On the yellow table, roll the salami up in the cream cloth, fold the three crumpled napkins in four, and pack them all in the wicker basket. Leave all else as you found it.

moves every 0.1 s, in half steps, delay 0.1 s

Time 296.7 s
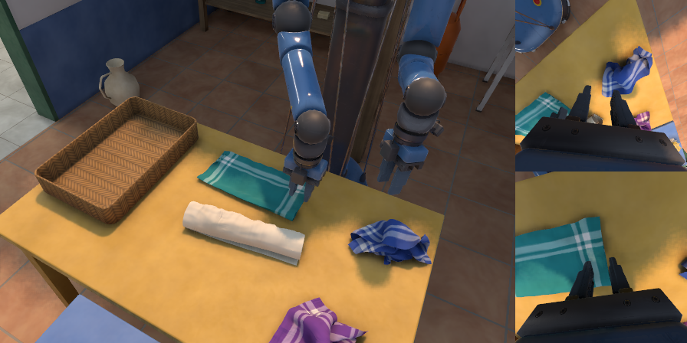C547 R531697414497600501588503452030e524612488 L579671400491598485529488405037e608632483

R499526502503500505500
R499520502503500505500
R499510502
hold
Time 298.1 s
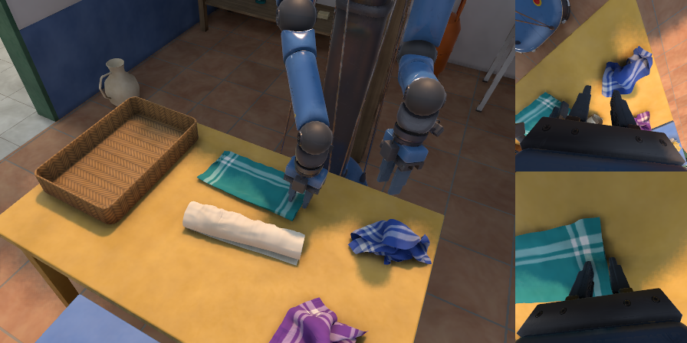C547 R530703415494600503588507452028e525606482 L579671400491598485529488405037e608632483

R495500503
R493502502500500500493
R493502502
R495504505500500500496
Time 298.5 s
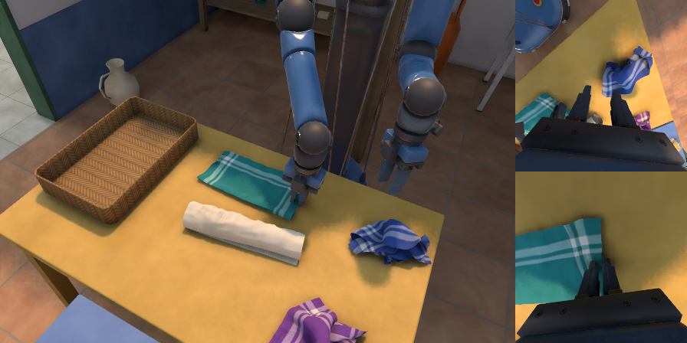C547 R529703415494600503588507452011e524607483 L579671400491598485529488405037e608632483

R495504505
R494504507
R492504506
R492506506 L500500500
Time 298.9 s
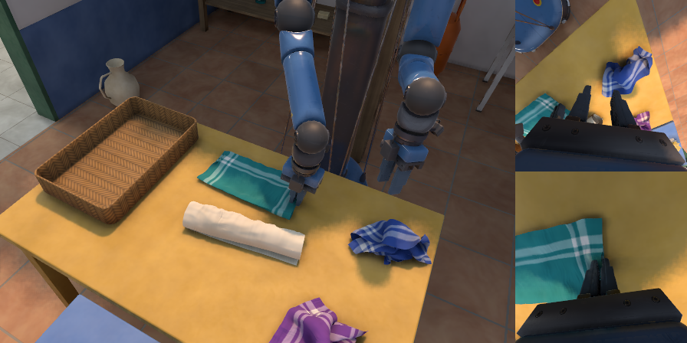C547 R528703416494600503588507452007e524609485 L579671400491598485529488405037e608632483

hold
R497504503
hold
hold
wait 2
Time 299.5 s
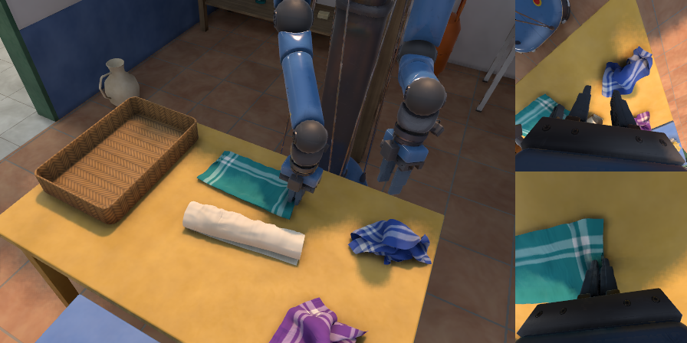C547 R528703416494600503588507452007e524609485 L579671400491598485529488405037e608632483

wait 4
R490490506
R480478513
R475470518500500500495
R473464518
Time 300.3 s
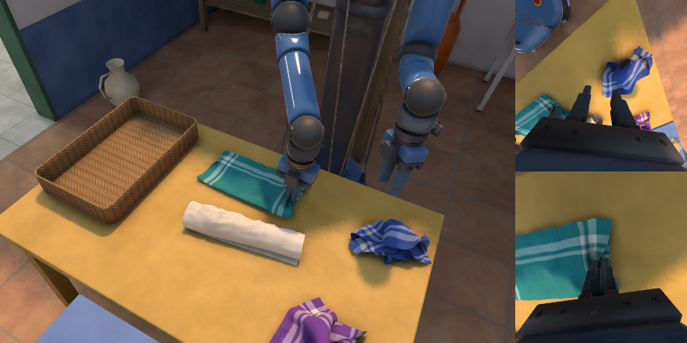C547 R524699418494600503588507452005e522615492 L579671400491598485529488405037e608632483

R473464516
R475466516499500498500
R480476513497500495500
R490490506
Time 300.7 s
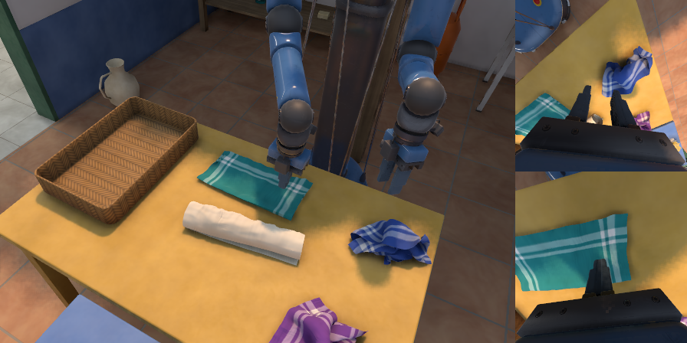C547 R519692421496600502588504452000e519620499 L579671400491598485529488405037e608632483

hold
hold
R507500496500500500511
R515502491500500500522
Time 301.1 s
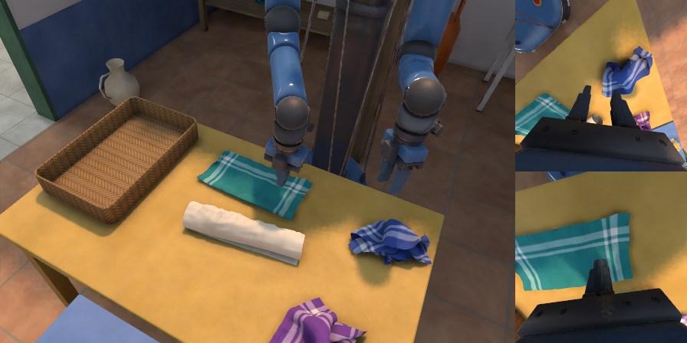C547 R519692421497600502588504452000e519620499 L579671400491598485529488405037e608632483

R520504489
R522506487499500502533
R522506487
R522508487502500501518
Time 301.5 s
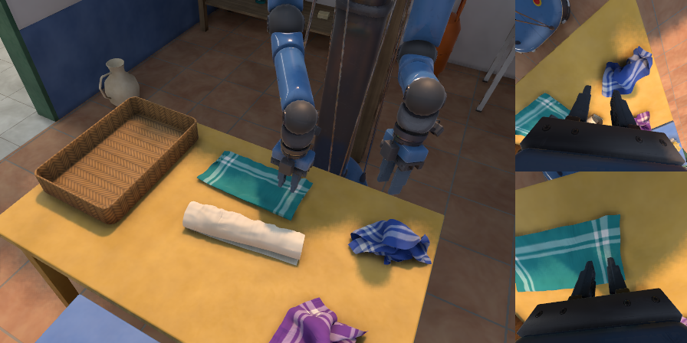C547 R524693418496600502588505452033e521617495 L579671400491598485529488405037e608632483

R520508489
R517512490
R512520493
R510528494
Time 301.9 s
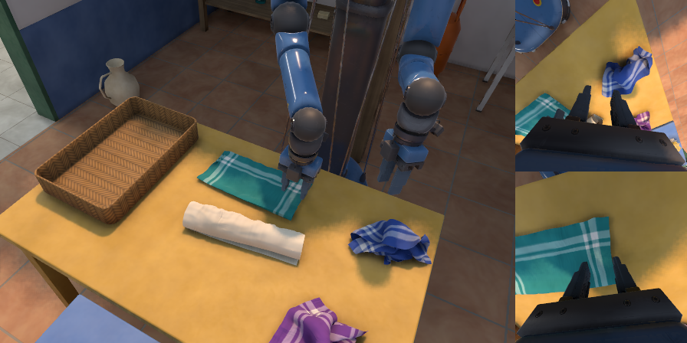C547 R527696416496600503588505452043e523614490 L579671400491598485529488405037e608632483

R509528496
R507524498
R502514499
hold
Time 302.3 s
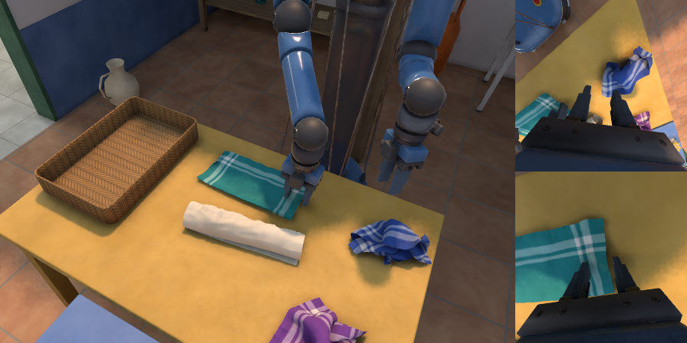C547 R529702415496600503588505452043e524610487 L579671400491598485529488405037e608632483

R500500500
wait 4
R500500500
hold
hold
R498500499
R498502499
